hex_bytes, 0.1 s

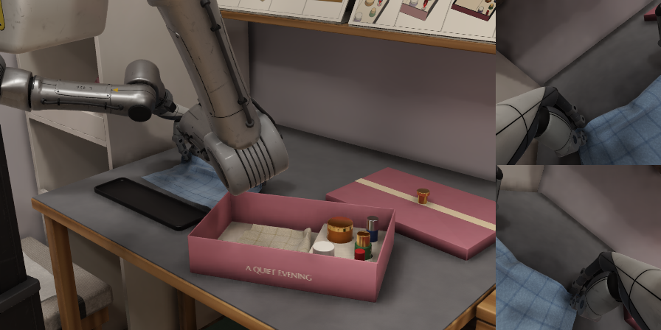R 7 565 1333, 1 100 -1, 69 0 73, 0, tips 18 45 132, 26 58 135, 7 56 133, -11 47 60. L -157 565 1491, 0 100 0, -69 0 -72, 0, tips 17 -43 133, 26 -56 135, 6 -55 134, -11 -46 60. Base. Camera 595, -1 37 93, 100 3 0

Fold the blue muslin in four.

80184681E800800800FFF8008008008008008008008008008008008007FF7B9820800800800FFF800800800800800800800800800800800800800800800
